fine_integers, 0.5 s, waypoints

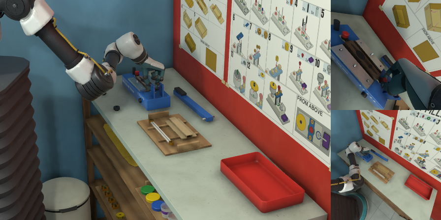R 425 -522 75, -7 -7 -100, 68 -73 0, 2, tips 15 34 124, 16 58 125, 7 45 63, -10 43 56, -22 41 51. Base. Camera -1475 -768 859, 90 9 -42, 10 -99 0
42473,-52193,7512,28813,11392,-1406,209,1460,3444,12389,1588,5816,12467,665,4492,6316,-1016,4310,5601,-2198,4126,5106,0,0,0

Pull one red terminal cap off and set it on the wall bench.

42529,-52202,7734,29086,11453,1207,0,2090,7401,10201,2424,2200,10268,660,4490,6301,-1016,4298,5622,-2164,4124,5104,1,12,3
